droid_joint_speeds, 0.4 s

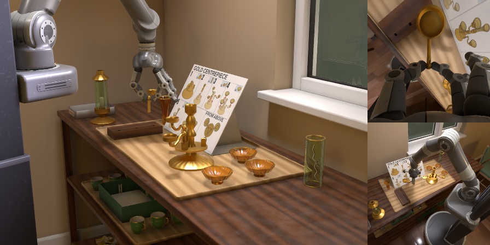R joints -20 34 -16 113 7 39 35, 559 55 970, 2 1 -100, 60 -80 1, 9, tips 0 -18 174, 30 95 176, 0 15 176, -30 104 173. Torso joints 865. Base. Camera -715 -1387 1374, 69 68 -26, 70 -71 -1

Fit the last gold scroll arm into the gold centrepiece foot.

[0.18, -0.01, -0.30, -0.12, 0.14, 0.19, 0.38, 1.00, 0.000, 0.000, 0.000, 0.000, 0.000, 0.000, 0.000, 0.000, 0.000, 0.000, 0.000, 0.000, 0.000, 0.000, 0.000, 0.000]
